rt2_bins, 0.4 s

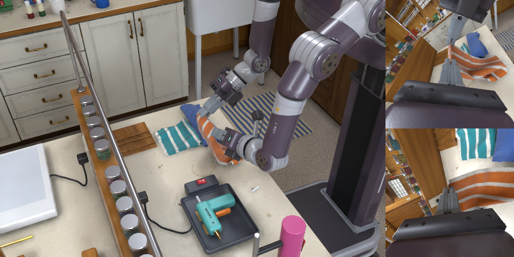R 517 -34 975, 78 1 -62, -62 -1 -78, 3. L 516 67 973, 26 -93 -28, -72 1 -69, 3. Base. Camera 888 925 1780, -25 -72 -64, -93 36 -4

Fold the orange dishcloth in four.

0 141 128 118 129 127 128 255 140 128 118 130 125 132 243 128 128 128
